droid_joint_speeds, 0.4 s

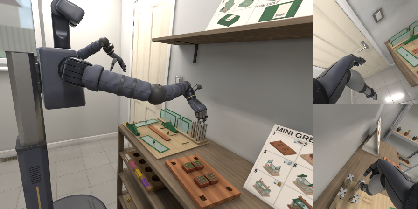R joints 74 30 -68 55 31 -98 118, 704 -393 164, 26 -4 -97, -10 -99 2, 12, tips 15 27 124, 16 65 125, 7 44 73, -10 40 65, -21 39 59. L joints 103 67 -69 125 82 -94 56, 456 259 388, 0 0 -100, -100 0 0, 96, tips 15 12 123, 21 -106 124, 4 -106 125, -13 -107 122, -28 -104 102. Torso joints 773. Base. Camera -79 -930 484, 60 75 -26, 79 -61 8

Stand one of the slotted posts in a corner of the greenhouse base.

[-0.04, -0.02, 0.00, -0.04, -0.02, 0.04, 0.02, 0.86, -0.002, -0.003, 0.003, -0.002, 0.007, 0.003, 0.000, 0.000, 0.000, 0.000, 0.000, 0.002, 0.000, -0.001, 0.002, 0.00, 0.00, 0.00, 0.00, 0.00, 0.00, 0.00, 0.00, 0.000, 0.000, 0.000, 0.000, 0.000, 0.000, 0.000, 0.000, 0.000, 0.000, 0.000, 0.000, 0.000, 0.000, 0.000, 0.000, 0.000, 0.000, 0.000]
